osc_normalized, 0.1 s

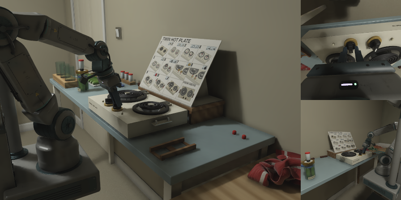R 309 18 99, 34 1 -94, -3 100 0, 24. Base. Camera -83 -899 412, 49 82 -29, 86 -51 0

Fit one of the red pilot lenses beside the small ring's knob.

[-0.003, 0.000, 0.041, 0.000, 0.000, 0.000, 0.57, 0.000, 0.000, 0.000]
